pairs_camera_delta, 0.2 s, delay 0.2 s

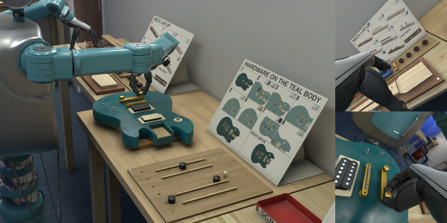R -104 -78 1779, 1 91 41, -100 -2 6, 9, tips 15 36 124, 24 60 125, 6 59 125. L -373 -288 1986, -1 91 41, -85 21 -49, 96, tips 15 12 123, 21 -106 124, 4 -106 125. Base. Camera 1612, 1 -91 -41

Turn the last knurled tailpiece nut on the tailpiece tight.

R: position x=+0 y=+0 z=-1 rotation rx=-0.1 ry=+43.0 rz=+19.7 grip=-9 thumb thumb_x=+1 thumb_y=+12 thumb_z=-5 index index_x=-1 index_y=-8 index_z=-3 middle middle_x=-1 middle_y=-6 middle_z=-3 | L: position x=+0 y=+0 z=+0 | base forward=+0 left=+0 turn_left=+0.0
